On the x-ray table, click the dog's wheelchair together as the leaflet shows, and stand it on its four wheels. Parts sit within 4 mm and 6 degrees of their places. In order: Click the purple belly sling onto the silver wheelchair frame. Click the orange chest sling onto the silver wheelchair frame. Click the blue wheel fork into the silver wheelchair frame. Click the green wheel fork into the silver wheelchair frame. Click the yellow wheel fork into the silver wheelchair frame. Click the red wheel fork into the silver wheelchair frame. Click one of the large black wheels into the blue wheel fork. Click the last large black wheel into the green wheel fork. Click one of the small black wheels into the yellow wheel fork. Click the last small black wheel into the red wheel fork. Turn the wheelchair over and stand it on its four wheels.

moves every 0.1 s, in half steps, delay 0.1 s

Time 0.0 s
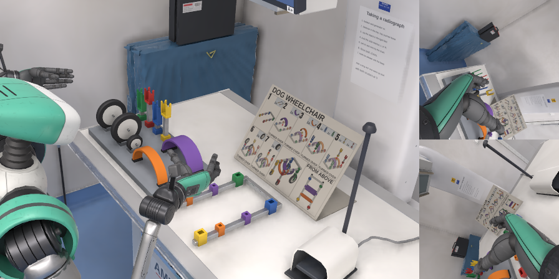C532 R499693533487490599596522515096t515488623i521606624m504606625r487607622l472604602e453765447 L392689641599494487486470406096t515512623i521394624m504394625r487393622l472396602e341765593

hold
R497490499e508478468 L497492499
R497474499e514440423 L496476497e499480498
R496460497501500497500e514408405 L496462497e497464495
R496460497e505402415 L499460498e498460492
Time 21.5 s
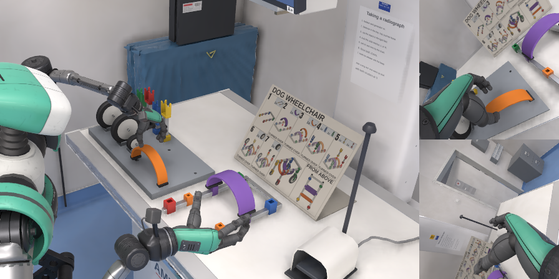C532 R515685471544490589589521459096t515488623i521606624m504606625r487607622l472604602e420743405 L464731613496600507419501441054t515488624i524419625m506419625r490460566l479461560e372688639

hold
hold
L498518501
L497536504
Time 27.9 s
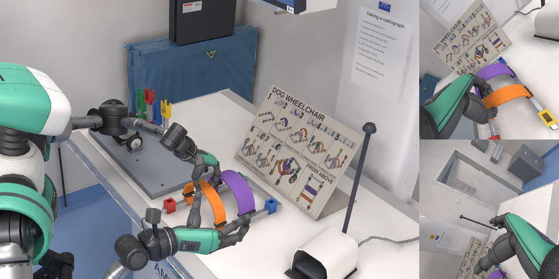C532 R515685471544490589589521459096t515488623i521606624m504606625r487607622l472604602e420743405 L509738565501600502418502443029t515476624i522431625m508431625r490457556l478458551e435713614

L500518500
L498526501
L499534498
L501538497
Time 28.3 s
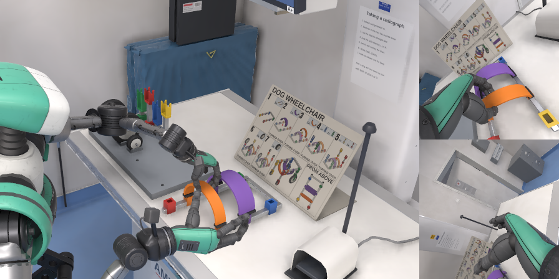C532 R514685471544490589589521459096t515488623i521606624m504606625r487607622l472604602e420743405 L509739565502600502418503443029t517475624i527432625m510431625r490457556l478458551e435714614

L501538497
L501534497
L501522497
L501512497
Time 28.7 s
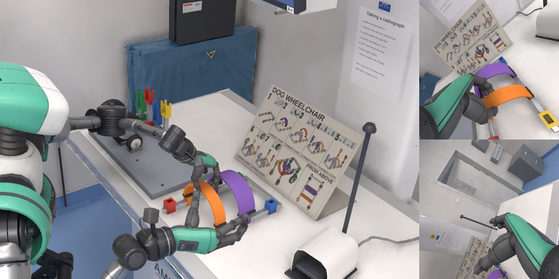C532 R514685471544490589589521459096t515488623i521606624m504606625r487607622l472604602e420743405 L509739565503600502418503442029t516475624i527432625m510431625r490457556l478458551e435714614

L500510496
L500510496
hold
hold
L500508496t503461484i495520494m496519493
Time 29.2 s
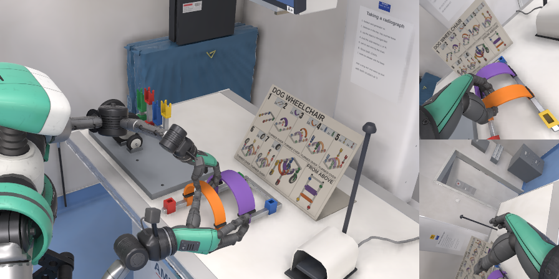C532 R515685471544490589589521459096t515488623i521606624m504606625r487607622l472604602e420743405 L509739565502600502418502442029t516476624i526432625m510431625r490457556l478458551e435714614

L501506497t501486497i498507499m498507498
L499504498t500501500i501500500m501500500e497494504
L500502500t500501500i501499500m501499500
L497500499t500501500i501498500m501499500
L497492499t500501500i500498500m500498500
